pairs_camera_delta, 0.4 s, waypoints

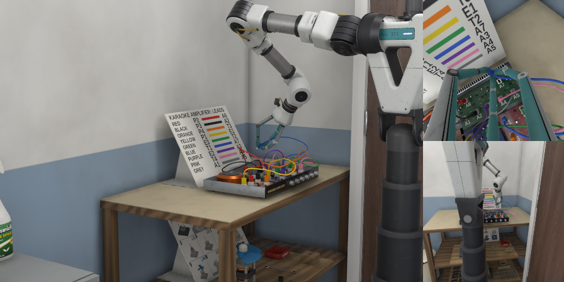R 203 21 2494, -44 71 55, 88 47 9, 5, tips 0 -18 199, 4 1 200, -4 1 200. Base. Camera 1345, 0 -99 -15

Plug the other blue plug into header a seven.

position x=+4 y=-6 z=-3 rotation rx=+4.5 ry=-15.3 rz=-27.9 grip=+7 thumb thumb_x=+0 thumb_y=+10 thumb_z=-3 index index_x=-17 index_y=-9 index_z=-8 middle middle_x=+16 middle_y=-8 middle_z=-7 | base forward=+0 left=+0 turn_left=+0.0
